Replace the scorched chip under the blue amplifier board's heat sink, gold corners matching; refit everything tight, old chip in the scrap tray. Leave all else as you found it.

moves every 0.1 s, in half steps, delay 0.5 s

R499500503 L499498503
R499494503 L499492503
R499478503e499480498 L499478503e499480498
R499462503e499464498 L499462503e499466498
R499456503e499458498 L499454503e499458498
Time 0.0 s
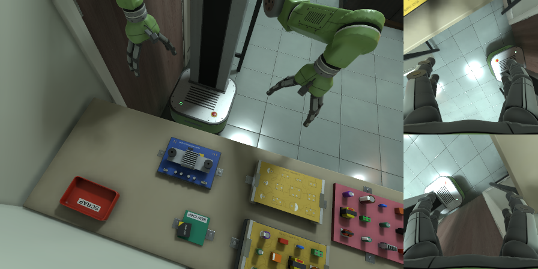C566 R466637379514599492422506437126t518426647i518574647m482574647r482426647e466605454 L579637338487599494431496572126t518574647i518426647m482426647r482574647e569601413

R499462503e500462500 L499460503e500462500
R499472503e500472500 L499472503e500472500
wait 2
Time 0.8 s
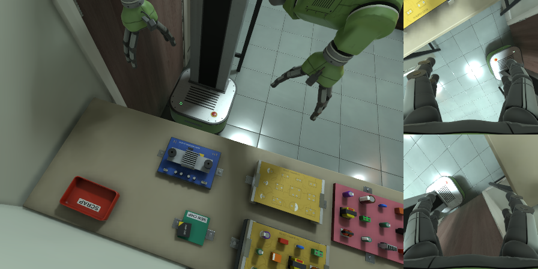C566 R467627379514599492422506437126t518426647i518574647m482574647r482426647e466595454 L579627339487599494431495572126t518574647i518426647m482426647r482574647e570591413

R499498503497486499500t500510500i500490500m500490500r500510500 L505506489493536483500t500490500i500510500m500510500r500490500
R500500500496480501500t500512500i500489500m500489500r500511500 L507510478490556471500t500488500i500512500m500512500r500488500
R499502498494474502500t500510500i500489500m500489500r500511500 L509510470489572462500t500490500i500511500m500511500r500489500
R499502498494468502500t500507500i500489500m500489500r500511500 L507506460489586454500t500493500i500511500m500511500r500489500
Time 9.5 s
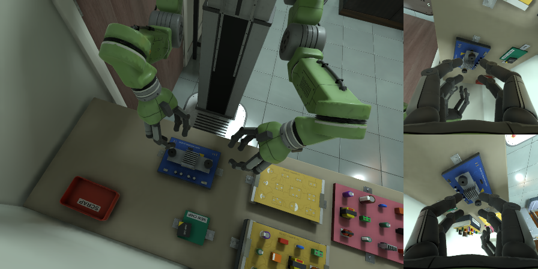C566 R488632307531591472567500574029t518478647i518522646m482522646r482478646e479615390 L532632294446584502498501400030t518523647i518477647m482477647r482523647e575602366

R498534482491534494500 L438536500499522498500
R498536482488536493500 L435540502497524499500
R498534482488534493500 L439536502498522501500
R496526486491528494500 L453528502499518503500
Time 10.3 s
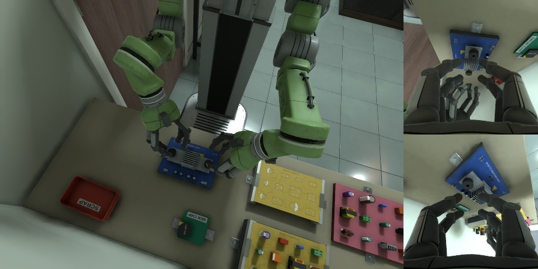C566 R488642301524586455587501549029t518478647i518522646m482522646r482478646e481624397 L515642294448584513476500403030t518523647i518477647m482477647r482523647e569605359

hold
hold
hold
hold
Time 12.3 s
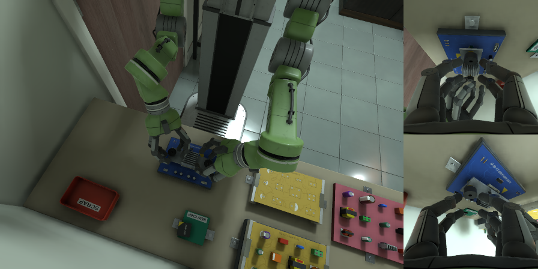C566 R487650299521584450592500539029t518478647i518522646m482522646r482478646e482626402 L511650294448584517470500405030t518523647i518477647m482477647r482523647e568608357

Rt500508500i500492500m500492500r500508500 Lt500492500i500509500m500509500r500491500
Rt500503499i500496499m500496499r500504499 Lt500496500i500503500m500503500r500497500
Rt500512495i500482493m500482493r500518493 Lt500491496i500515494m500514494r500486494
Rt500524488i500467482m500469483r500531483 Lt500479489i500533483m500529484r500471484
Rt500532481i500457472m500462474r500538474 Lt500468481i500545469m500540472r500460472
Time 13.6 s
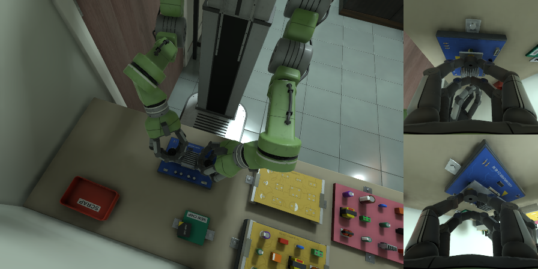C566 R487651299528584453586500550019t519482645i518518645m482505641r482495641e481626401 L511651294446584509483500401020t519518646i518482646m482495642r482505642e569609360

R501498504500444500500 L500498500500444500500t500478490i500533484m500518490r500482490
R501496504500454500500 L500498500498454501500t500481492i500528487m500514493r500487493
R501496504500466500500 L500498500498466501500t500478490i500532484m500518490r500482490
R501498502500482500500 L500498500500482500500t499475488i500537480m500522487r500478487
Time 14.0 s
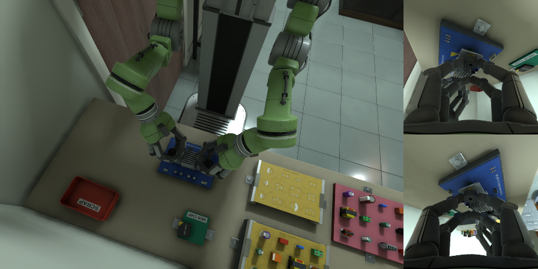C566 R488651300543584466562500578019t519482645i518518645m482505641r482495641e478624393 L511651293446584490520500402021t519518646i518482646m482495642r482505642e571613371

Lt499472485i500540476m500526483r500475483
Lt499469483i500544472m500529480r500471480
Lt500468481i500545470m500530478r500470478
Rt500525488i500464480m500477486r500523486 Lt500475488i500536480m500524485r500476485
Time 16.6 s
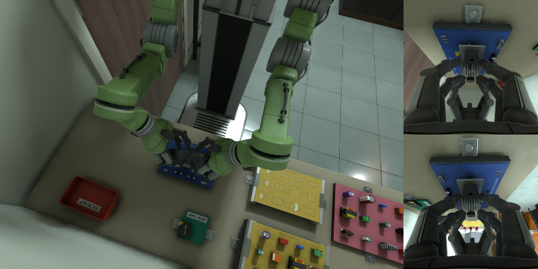C566 R490651297553584485529499596037t519478647i518531649m482521646r482479646e474618379 L510651298447584516470500405038t518531648i518477647m482478647r482522646e568609361

R552498456i500501500 L448500549t500502500
R515502440t498510498 L490500564i500512498
R462498465 L542500539i500506499
R433496508t500501500 L570498497i500502500
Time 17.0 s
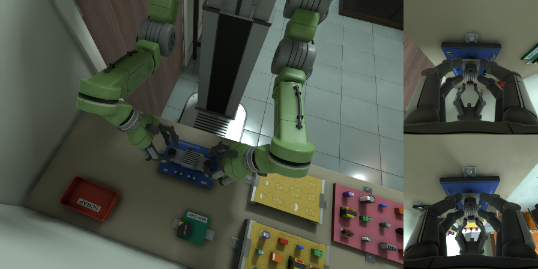C566 R484651306552584484530500595028t519478647i518522646m482522646r482478646e475620387 L515651290448583517470500405028t518521646i518478647m482478647r482522646e568607353

R446498550i500491498 L554500458t501491498
R491498566t500499500i500486497e507524551 L508500440t501488498i500499500
R541500540i500496499 L459498463t500497500
R569500495 L432500506
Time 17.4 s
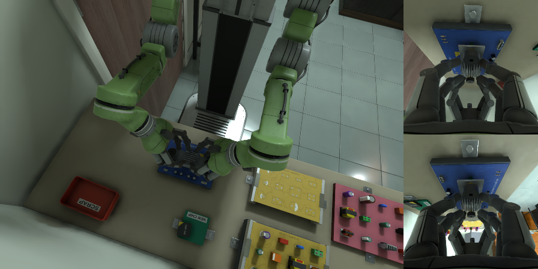C566 R491651297552584485529499596033t519477647i518526647m482522646r482478646e474617379 L509651298448584516470500405034t518526647i518477647m482478647r482522646e568609361

R551498454i500501501 L450496547t500502501
R514502441t498511499 L490496564t500501500i500512499
R461498466 L544500541
R432498509t500501500 L568500498i500502500
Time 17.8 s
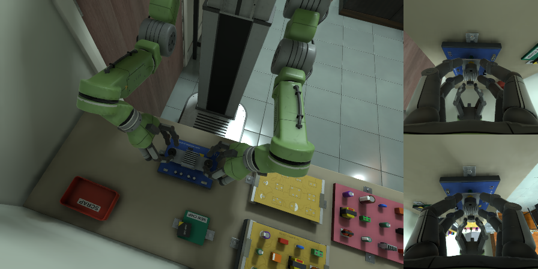C566 R486651306552584484530500595030t519476647i518522646m482522646r482478646e475621387 L514651289448584517470501405031t518521646i518475647m482478647r482522646e568607352

R446498550i500491498 L554502458t501491498
R489498567i500487497 L508500440t501488498
R541500540i500496499 L459498463t500497499
R567500497500500500500 L432498506t500501500
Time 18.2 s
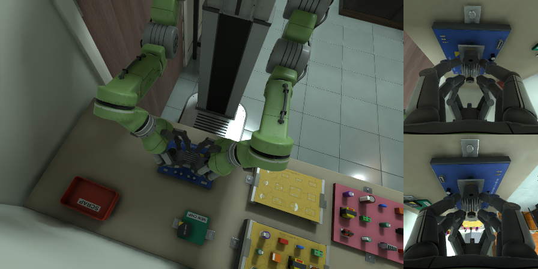C566 R490651297553584485529499596037t518478647i518531649m482522646r482478646e474618379 L511651298447584516470500405038t518531648i518477647m482478647r482522646e568610361

R552500456i500501500 L449498550t500502500
R516504441t498510498 L488498565i500512498
R461498466 L542500539i500506499
R432498509t500501500 L570498497i500502500
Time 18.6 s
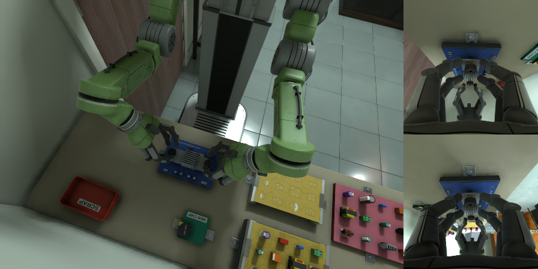C566 R486651306551584484530500595030t519476647i518522646m482522646r482478646e475620387 L514651289448584517470501405030t519521646i518475647m482478647r482522646e568607352

R445498548 L554502458t501491498
R487498564i500487498 L512500442t500488498i500499500
R524500525i500496499 L475496476t500497500
R541500478i500499500 L460498524
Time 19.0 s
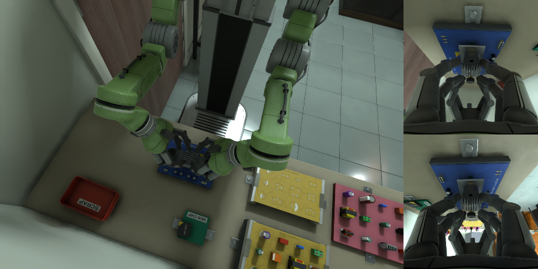C566 R490651297553584485530499596037t518478646i518530648m482522646r482478646e474618379 L510651298448584516470500405038t518531648i518477646m482478647r482522646e568610361

R530498473 L472500533t500502500
R513498491t500499500
Lt500501500
hold
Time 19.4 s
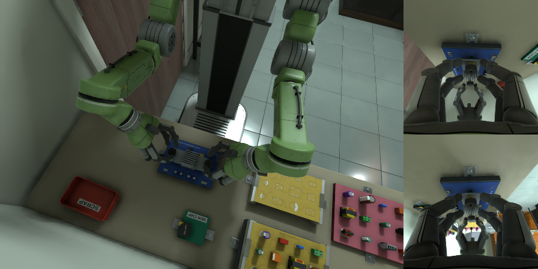C566 R485651305552584484530500595028t518478647i518522646m482522646r482478646e474620386 L515651291448584517470501405028t518521646i518477647m482478647r482522646e568608354

hold
hold
hold
hold
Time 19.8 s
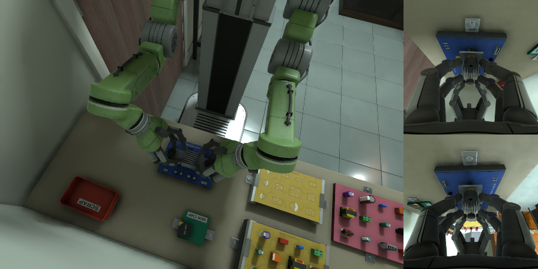C566 R489651301552584484530500595029t518477647i518522646m482522646r482478646e475619383 L511651294448584516470500405030t518523646i518477646m482478647r482522646e568609357

L500498500
hold
L501500502
hold
R498498504 L504498499
R485494517 L515492486
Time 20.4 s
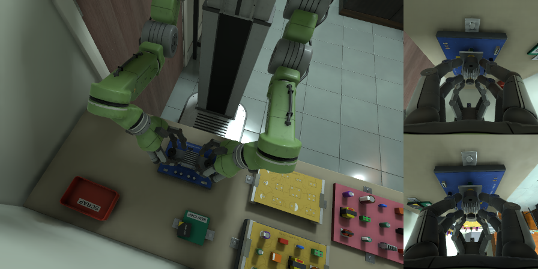C566 R489651301552584484530500595029t518477647i518522646m482522646r482478646e475619383 L511651294448584517470500405030t518523647i518477646m482478647r482522646e568609357

R478490529 L522490476
R499496517 L504498488
R528506499 L476506507i500501500
R544510490 L457510511
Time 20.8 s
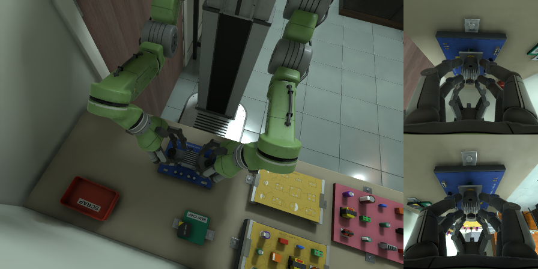C566 R488651302552584484530500595029t518477647i518522646m482522646r482478646e475619383 L512651294448584517470500405030t518523647i518477646m482478647r482522646e568609357

R547512491t499505499 L454508514i500505500
R522502476t500507499 L478500529i500508499
R494488458t500506499 L505486544i500507499
R475490476t500501500 L526490528i500502500
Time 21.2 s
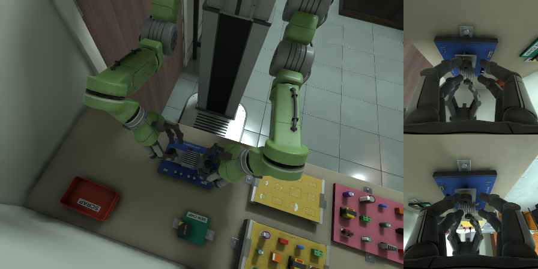C566 R488650304552584483530500595033t519473647i518522646m482522646r482478646e475620386 L512651291448584517470501405034t518523647i518473647m482478647r482522646e567608354

R466500506t500499500 L536502500i500499500
R456508517 L547510491
R453510516i500494499 L548512490t501495499i500499500
R475500528i500491498 L523502473t501493498
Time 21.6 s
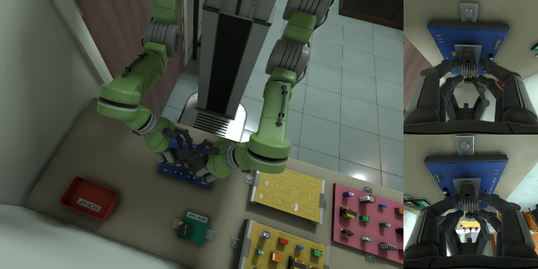C566 R492650297552584484530499596028t518479646i518522646m482522646r482478646e476619381 L508650298448584516470500404029t518523647i518478646m482478647r482522646e567609358

R504486538i500494499 L493488457t500495499
R527492523i500499500 L472490475t500499500
R539504498 L464502507t500501500
R546508489 L456508517
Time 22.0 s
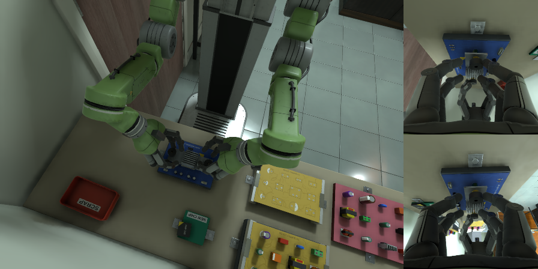C566 R485651300552584484530499595033t518477646i518527647m482522646r482478646e473618381 L516652296448584516470500405032t518526647i518477646m482478647r482522646e570609359

R547510491i500501500 L453508516t500501500i500506500
R522502478t500505499 L477498527i500508499
R494488466t500503500 L504488538i500507499
R477488484t500501500 L525492524i500502499
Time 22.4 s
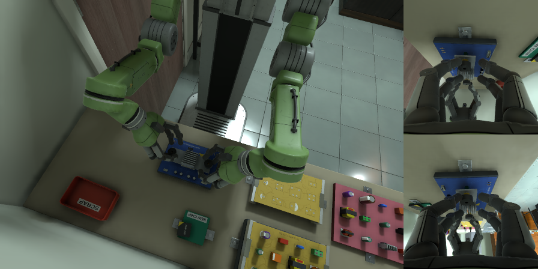C566 R488650303552584484530500595031t519475647i518522646m482522646r482478646e475619385 L512651291448584517470501405034t519522646i518472647m482478647r482522646e567608354

R466500510t500499500 L538502499i500499500
R456510517 L546508489
R455510515 L546510489
R476498525i500495499 L523500477t500496499
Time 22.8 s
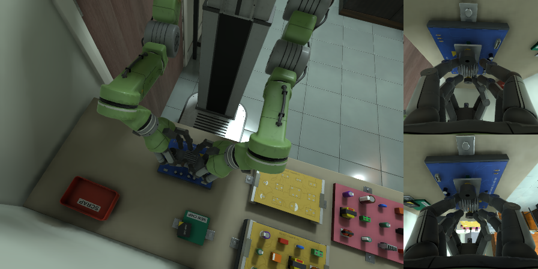C566 R493650298552584484530499595029t518478646i518523646m482522646r482478646e476618381 L507651296448584516470500405029t519523646i518478646m482478647r482522646e567609358

R503486537 L497486466
R525490520i500499500 L476490485
R538504496 L463502510
R544510488 L458510516
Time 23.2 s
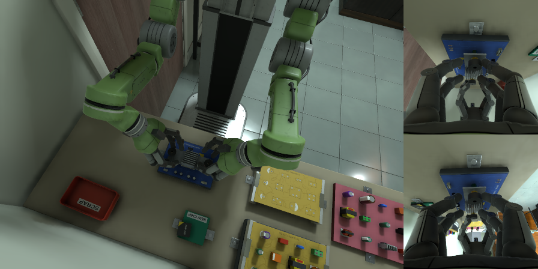C566 R485651300552584484530500595032t518477646i518525647m482522646r482478646e473618382 L515652295448584516470500405031t519524647i518477646m482478647r482522646e569609359

R546510489t500503500 L455510515i500503500
R525500479t500505500 L476500525i500506500
R497486466 L503484534
R477490484t500501500 L526490521i500501500
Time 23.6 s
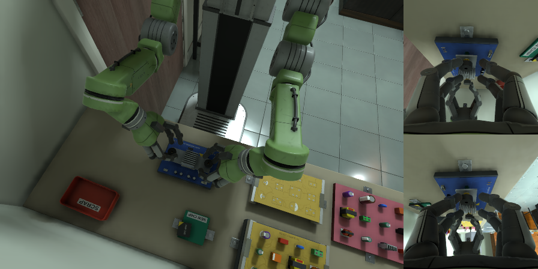C566 R489650303552584484530500595033t519474647i518523646m482522646r482478646e475619385 L511651292448584517470501405033t518522646i518473647m482478647r482522646e567608355

R466502510t500499500 L537502497
R457510519 L546510489
R453510516 L546512489
R475498524i500495499 L523500477
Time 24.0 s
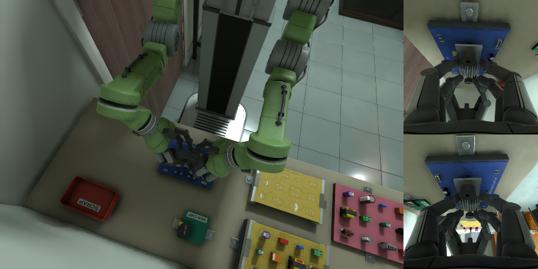C566 R492650298552584484530499596029t519478647i518523646m482522646r482478646e476618381 L508650297448584516470500404029t518522646i518478647m482478647r482522646e567609358

R503486534 L497486466
R525490520i500499500 L477490484
R538502496 L464502511
R539508484i500501500 L464506521
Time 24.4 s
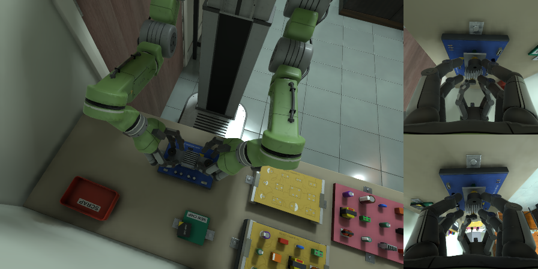C566 R484651301552584484530499595031t519477647i518524647m482522646r482478646e473618382 L516652295448584517470500405030t518523646i518478647m482478647r482522646e569609359

R533508485 L468506521
R506504491t500504499 L493504512i500504500
R480496499t500502499 L518498502i500502500
R481494503t500501500 L522494500
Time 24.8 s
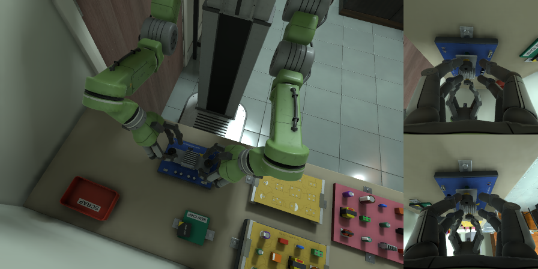C566 R489650303552584484530500595032t519474647i518522647m482522646r482478646e475619385 L511651293448584517470501405032t518522646i518474647m482478647r482522646e567608355

hold
Rt500499500
hold
hold
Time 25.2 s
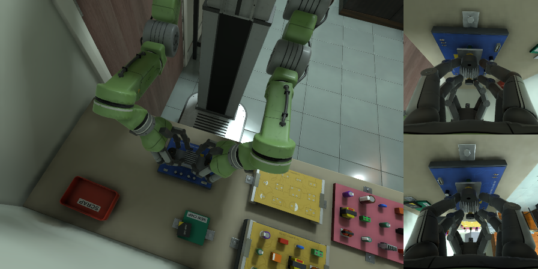C566 R490651301552584484530499595029t519478646i518523647m482522646r482478646e475619384 L510651294448584517470500405029t518522646i518477647m482478647r482522646e567609356

R483494514 L516494487
R473488525 L526488478
R495494515 L503494491
R527506497 L475504509
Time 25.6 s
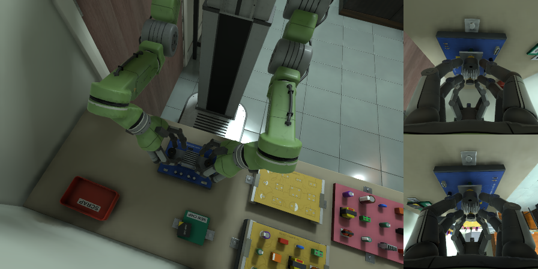C566 R489651301552584484530500595030t519477646i518523647m482522646r482478646e475619384 L511651294448584516470500405029t518522646i518477647m482478647r482522646e568609357

R544510490 L458510513
R547510491 L456510512
R525502479t500504500 L476500525
R497486466 L504486536
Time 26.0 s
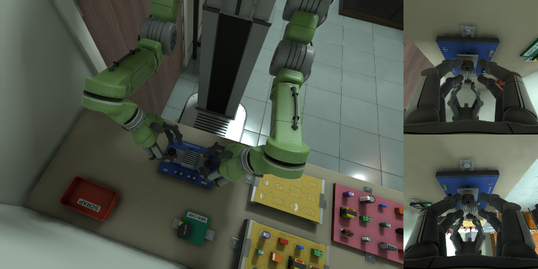C566 R486649304552584484530500595030t519477646i518523647m482522646r482478646e474619385 L514650291448584517470500405029t518522646i518477647m482478647r482522646e568608355

R476490485 L525490520
R464502511 L537502497
R457510519i500499500 L546510489
R455510515t500499500 L544510490
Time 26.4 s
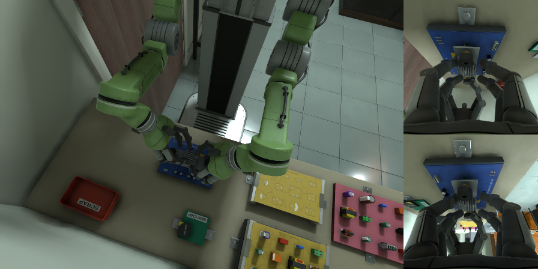C566 R494651301552584484530500595030t519477646i518523647m482522646r482478646e476619383 L506651295448584517470501405030t518522646i518477647m482478647r482522646e566609356

R476498525i500495499 L522500478
R503486537 L496486464
R525492520i500499500 L476490482
R540502495 L464502511
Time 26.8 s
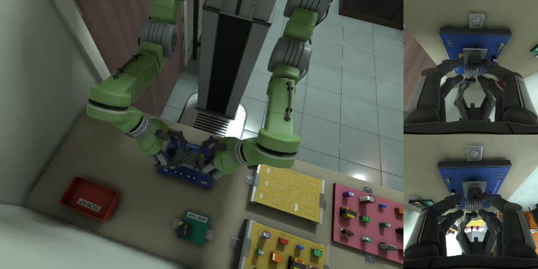C566 R486651300552584484530499595032t519478647i518526647m482522646r482478646e474618382 L515651296448584516470500405031t518525647i518477647m482478647r482522646e569609359

R546508489 L457508519
R546510489t499503500 L457508514
R522500478 L478498524i500505499
R497488466 L504488536
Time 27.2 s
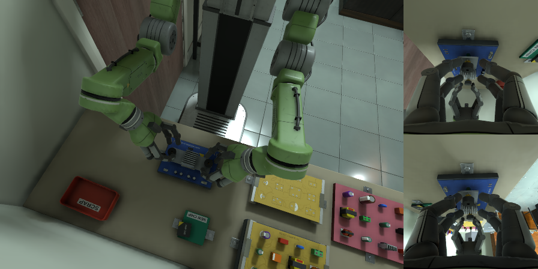C566 R486650304552584484530500595029t519477647i518522646m482522646r482478646e474619386 L514650291448584517470501405029t518522646i518477647m482478647r482522646e568607354

R477488484 L525490520i500501500
R466502510 L537502497
R456510517 L546510489i500499500
R454508514 L544512490
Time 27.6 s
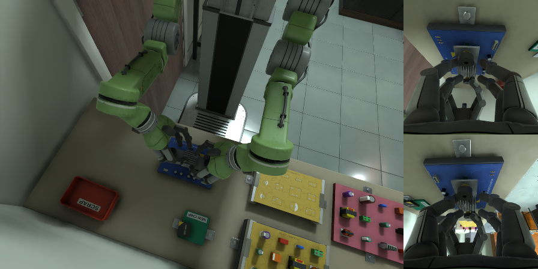C566 R493650299552584484530500595029t518477647i518522647m482522646r482478646e476619384 L507651296448584517470500405029t518522646i518477647m482478647r482522646e566609356

R476498525t500499500i500496499 L522500478
R504486536 L496486464t500499500
R525492520 L476490482
R537502495 L464502511
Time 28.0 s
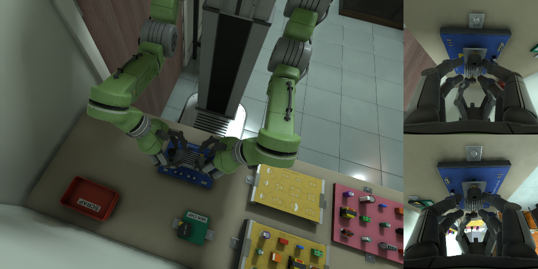C566 R487650300552584484530500595032t518478647i518526647m482522646r482478646e474617382 L513651296448584516470500405032t518526647i518478647m482478647r482522646e569609359

R539506484 L465506523
R532508486t500503499 L470506520i500503500
R504504492 L495504511i500504500
R480500499 L519498504
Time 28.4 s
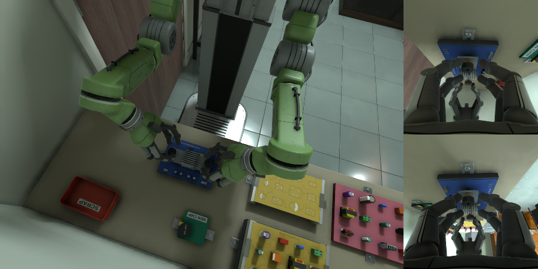C566 R486650304552584484530500595030t518477647i518522646m482522646r482478646e474618386 L514650291448584517470501405030t518522646i518477646m482478647r482522646e568607354

R482498502 L520496501i500501500
R494498502
R499498503
hold
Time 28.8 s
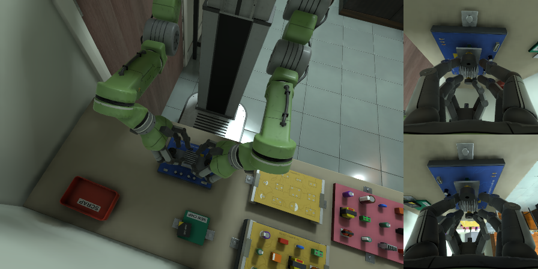C566 R491651301552584484530500596029t518477646i518522646m482522646r482478646e476618384 L509651294448584517470501405030t518522646i518477647m482478647r482522646e567609356

hold
hold
R501496502500498500500t500505500i500495500m500495500r500505500 L501496502500498500500t500495500i500506500m500506500r500496500
R501492502500496500500t500511500i500489500m500490500r500510500 L501492502500496500500t500489500i500511500m500511500r500490500
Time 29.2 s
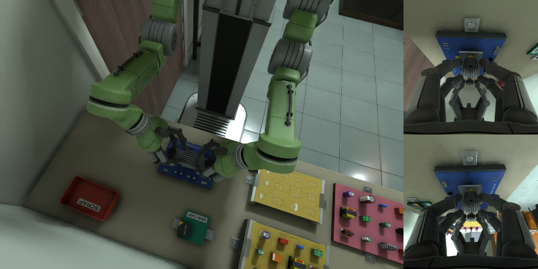C566 R489651301552584484530500595029t518477646i518522646m482522646r482478646e475618384 L511651294448584516470500405029t518522646i518478647m482478647r482522646e568609357

R501492502500496500500t500504499i500494499m500494499r500506499 L501492502500496500500t500496499i500507498m500507498r500494499
R501496502500496500500t500515493i500476489m500479490r500522490 L501496502500494500500t500487494i500522490m500519491r500481492
R499498503500496500500t500526485i500461476m500466479r500534479 L501498502500494500500t500476486i500538477m500532480r500468481
R499498503500494500500t500532482i500456471m500464475r500536475 L501498502498492501500t500468482i500544471m500536475r500464475
R501496502500490500500i500458472m500472481r500528481 L500496500498482501500t500469482m500528480r500472480
R501494502498486501500t501533481i500456471m500470480r500530480 L500494500500468500500t500467482i500545471m500529480r500470480
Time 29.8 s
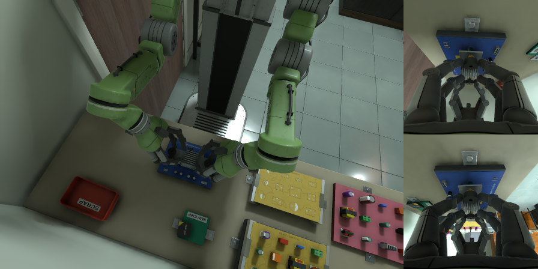C566 R489650301553584485528499596023t518481647i518520648m482516646r482484646e475617383 L511650294448584516472500404023t518519647i518480648m482485646r482515646e568609357

R501492504498478501500t501533482 L500490500500450500500
R501490504500472500500i500455471 L500490500500440500500
R501488504500468500500 L501490502500446500500
R501490502500470500500 L501492502500458500500
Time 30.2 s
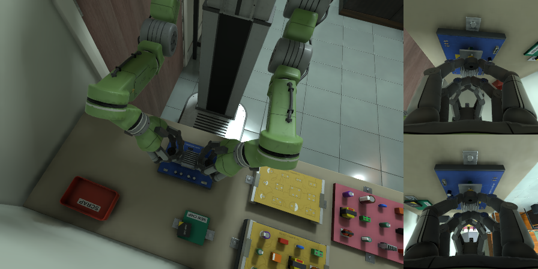C566 R489650301553584488523499597019t518482646i518518646m482505640r482495640e474617381 L511650294446584511480500402020t518518645i518482646m482496640r482505641e569610360

R501494502500480500500 L500494500500478500500
hold
hold
L501500502498500501500
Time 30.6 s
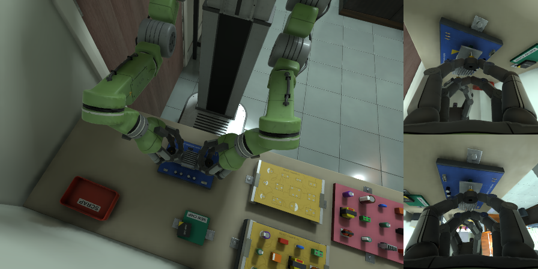C566 R489648302554584498504500600019t519482646i518518646m482505641r482495641e473613376 L511648293446584490519500402019t518517645i518482646m482496641r482505641e571612370

hold
L502498503500500500500
hold
hold
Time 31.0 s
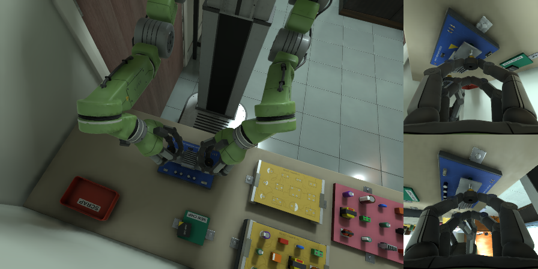C566 R489647302554584503495500600019t519482646i518518646m482505641r482495641e473611374 L511648292448584485528500404019t518517645i518482646m482496641r482505641e572613372

R488486496500502500500 L509486496499508498500
R471474488500506500500 L523476492501516497500
R446476476500508500500 L546478479501526497500
R426488467500510500500 L567488470501536497500
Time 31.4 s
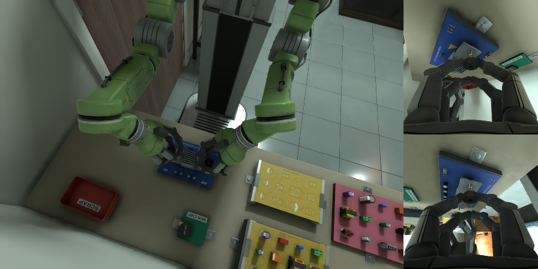C566 R489647302554584503495500600019t519482646i518518646m482505641r482495641e473611374 L511647292447584485529500404019t518517645i518482646m482496641r482505641e572613372

R417498461500510500500 L577500464501540497500
R417508461500512500500 L576516467501540497500
R429532468498512501500 L563540475500540500500
R447558477498510501500t499533482i501455471 L545560485499538503500
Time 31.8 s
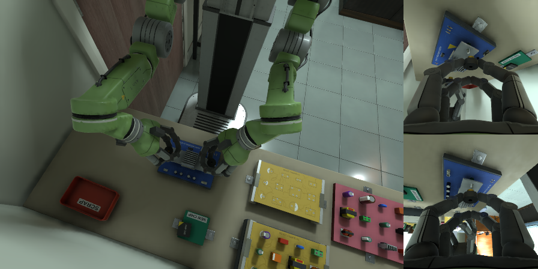C566 R485644300554584501498500600019t519482646i518518646m482505641r482495641e470607371 L515645291447584489521500402019t518517645i518482646m482496641r482505641e572610368

R469566489498510501500i501455471 L524564493499530503500
R487558499499508503500i501455471 L510552501501522502500
R498542504i501455471 L504536502500512500500
R502526503498502501500i501455470 L502522503
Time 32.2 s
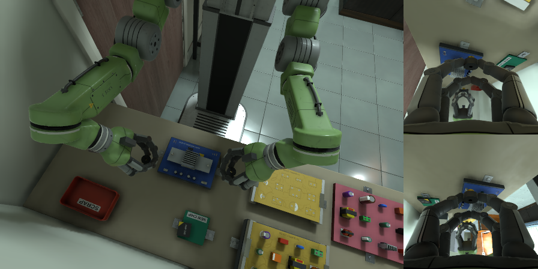C566 R467645291555583498506499600019t519482646i518518646m482505641r482495641e461604363 L530646284447585505492500400019t518517645i518482646m482496641r482505641e574607356

Ri501455470 L499510503
Ri501455470 L499502503
R499502503i501455471
Ri501455471
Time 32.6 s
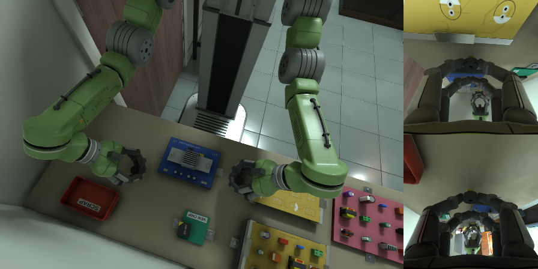C566 R462658288555584495511499599019t518482646i518518646m482505641r482495641e459607363 L535659283447583517471501404019t518517645i518482646m482496641r482505641e575609350

Ri501455471
Rt500525487i501464480m500477485r500523485 Lt501475488i500536481m500523486r500476486
R502500503500502500500t500509497i500486496m500491496r500509496 L501500502500502500500t500491497i500514495m500509496r500491496
R502500503500504500500t500499500i500500501m500500501r500500501 Lt500501500i500500501m500500501r500501500
